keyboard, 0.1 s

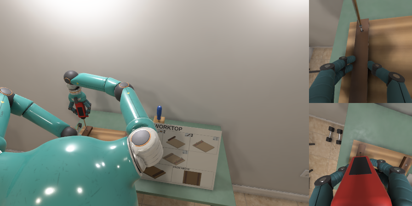R -398 698 831, 1 100 4, 98 -1 18, 35, tips 0 -26 145, 12 26 146, -12 27 146. L -408 846 742, -12 83 55, 97 22 -12, 28, tips 0 23 145, 12 -20 147, -12 -24 146. Base. Camera 886, 2 60 80, 100 -3 0

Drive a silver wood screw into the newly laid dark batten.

R> f2 x15 L> x15
